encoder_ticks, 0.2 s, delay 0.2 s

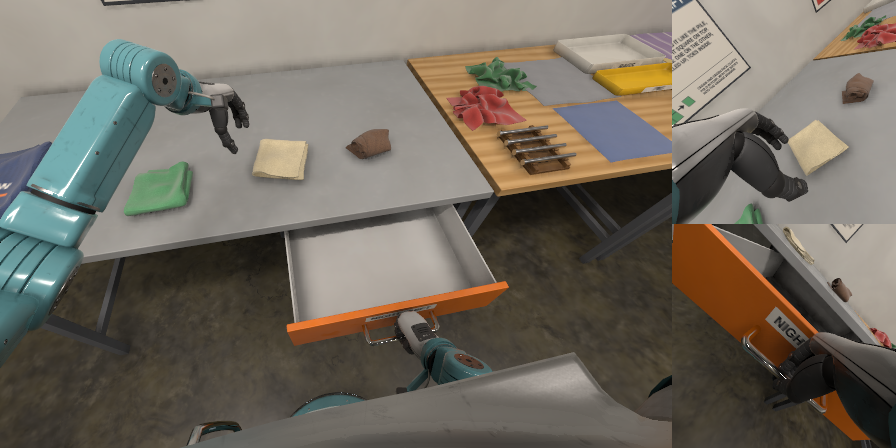R joints -17 39 -43 119 -28 -55 69, 258 -195 716, 5 0 -100, 100 -1 5, 0, tips 16 45 122, 21 53 124, 6 50 123. L joints 65 14 -41 71 39 -71 21, 656 84 1011, 3 -16 -99, -96 28 -7, 60, tips 15 -10 124, 21 -84 126, 4 -84 126. Torso joints 340. Base. Head -12 54. Camera 129 -15 1386, 57 -12 -81, -20 -98 0
1854,2488,1562,3396,1725,1421,2834,0,16,45,122,21,53,124,6,50,123,2791,2202,1580,2855,2490,1244,2287,60,15,-10,124,21,-84,126,4,-84,126,340,0,0,2048,1916,2667

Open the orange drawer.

1840,2492,1561,3410,1715,1415,2836,0,21,71,108,19,30,113,5,43,118,2790,2204,1580,2858,2489,1243,2288,60,15,-10,124,21,-84,125,4,-84,125,340,0,0,2048,1917,2667
